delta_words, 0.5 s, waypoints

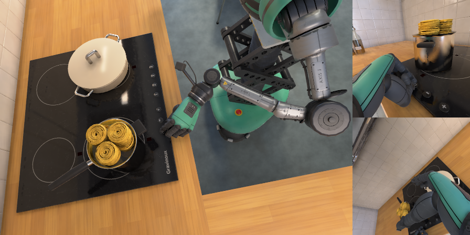R -137 290 546, -20 16 -97, -93 28 24, 96, tips 15 -12 123, 21 106 124, 4 106 125, -13 107 122, -28 104 102. L -123 685 237, -68 69 -23, 17 46 87, 0, tips 21 -44 80, 17 -48 125, 6 -44 75, -10 -40 66, -22 -39 60. Camera 1619, -11 92 37, 99 12 0

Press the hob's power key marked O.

R right 0 L left 1 down 14 tipaway 1t501499501i499498500m500500500r500500500l500500500
